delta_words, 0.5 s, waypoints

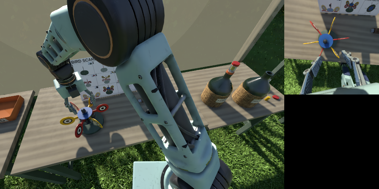R -287 519 352, -1 100 0, 83 1 55, 80. Base. Camera 772, 0 77 64, 100 0 0

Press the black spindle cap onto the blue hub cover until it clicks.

R right 23 up 16 near 18 tipaway 0 close 1
